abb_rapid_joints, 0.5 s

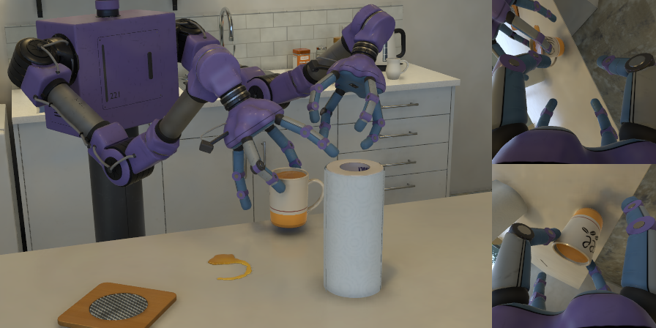R joints 50 -7 84 48 -125 -60, 797 -150 1144, 54 19 -82, -34 94 0, 73, tips 0 -48 178, 116 0 177, -1 45 178, -116 0 177. L joints 67 -3 58 93 -141 53, 775 62 1200, 13 -61 -78, -90 26 -36, 120, tips 0 70 178, 70 0 179, 0 -70 179, -70 0 179. Camera 1782 -1286 1633, -67 69 -29, 72 69 -2
T_ROB_R: MoveAbsJ [50.4,-7.3,84.2,48.4,-125.4,-59.6], vmax, fine, tool0;
T_ROB_R: g_MoveTo 73.0;
T_ROB_R: Set_thumb [0.0,-47.5,178.1];
T_ROB_R: Set_index [115.7,0.0,177.2];
T_ROB_R: Set_middle [-0.6,45.1,178.1];
T_ROB_R: Set_ring [-115.8,0.0,177.2];
T_ROB_L: MoveAbsJ [67.5,-3.0,58.0,93.0,-140.5,52.8], vmax, fine, tool0;
T_ROB_L: g_MoveTo 120.0;
T_ROB_L: Set_thumb [0.0,69.8,178.3];
T_ROB_L: Set_index [69.8,0.0,178.5];
T_ROB_L: Set_middle [0.0,-69.8,178.5];
T_ROB_L: Set_ring [-69.8,0.0,178.5];

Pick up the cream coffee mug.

T_ROB_R: MoveAbsJ [49.8,-7.8,82.8,46.5,-121.7,-62.8], vmax, fine, tool0;
T_ROB_R: g_MoveTo 58.2;
T_ROB_R: Set_thumb [0.0,-19.4,165.8];
T_ROB_R: Set_index [116.3,0.0,176.4];
T_ROB_R: Set_middle [-2.8,4.1,158.1];
T_ROB_R: Set_ring [-116.3,0.0,176.4];
T_ROB_L: MoveAbsJ [67.4,-3.0,58.1,93.1,-140.6,52.9], vmax, fine, tool0;
T_ROB_L: g_MoveTo 120.4;
T_ROB_L: Set_thumb [0.0,69.9,178.3];
T_ROB_L: Set_index [70.1,0.0,178.6];
T_ROB_L: Set_middle [0.0,-70.1,178.6];
T_ROB_L: Set_ring [-70.2,0.0,178.6];
